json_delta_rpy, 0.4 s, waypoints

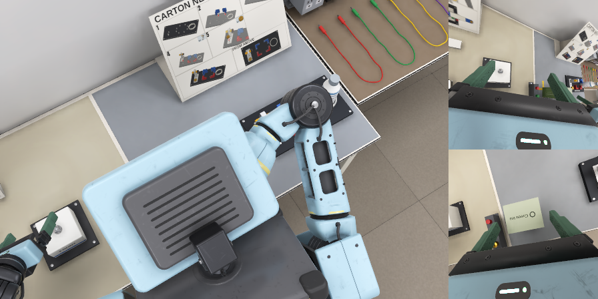R 366 -13 190, 53 5 -85, 8 -100 -1, 104. L 377 360 288, 73 -25 -64, -1 -93 36, 110. Base. Camera 2 38 1331, 35 -14 -93, -36 -93 0

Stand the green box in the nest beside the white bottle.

{"right": {"position": {"x": 22.7, "y": 2.4, "z": -59.2}, "rotation": {"roll": 0.0, "pitch": 0.1, "yaw": 0.5}}}
